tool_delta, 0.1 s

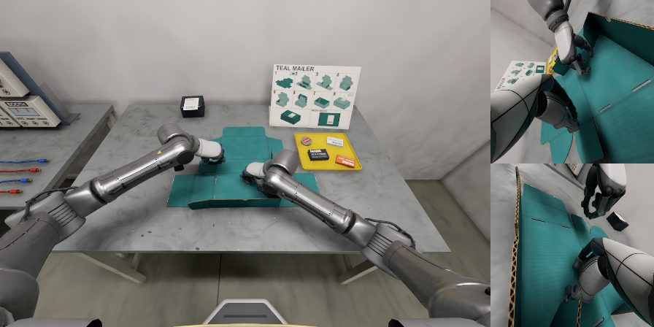R 31 667 453, 1 100 0, -78 0 63, 23, tips 15 21 120, 18 74 120, 7 47 78, -11 44 70. L -125 600 522, -5 94 33, -99 0 -16, 0, tips 18 -43 122, 20 -55 124, 7 -47 74, -11 -44 66. Base. Head 0 49. Camera 670, 0 76 66, 100 0 0

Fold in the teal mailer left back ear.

R500499514500500500502t500500503i499506503m500500500r500500500 L500500501500500500501t500498499i501502499m500500500r500500500 E500500
